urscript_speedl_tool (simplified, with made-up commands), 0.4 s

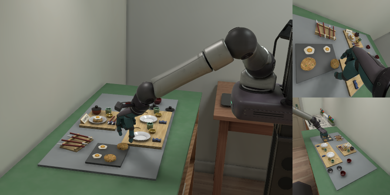R -65 615 1254, 1 100 0, -61 0 80, 35, tips 15 12 125, 15 81 126, 6 43 74, -10 40 65, -21 39 59. Base. Camera 689, 1 34 94, 100 -3 0

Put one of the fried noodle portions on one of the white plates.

speedl(in_tool([0.156, -0.062, 0.017, 0.00, 0.00, 0.00]), a=5)
rq_move(163)
set_thumb([0.002, -0.002, 0.000])
set_index([0.000, 0.004, 0.000])
set_middle([0.000, 0.000, 0.000])
set_ring([0.000, 0.000, 0.000])
set_little([0.000, 0.000, 0.000])
set_base([0.000, 0.000, 0.000])
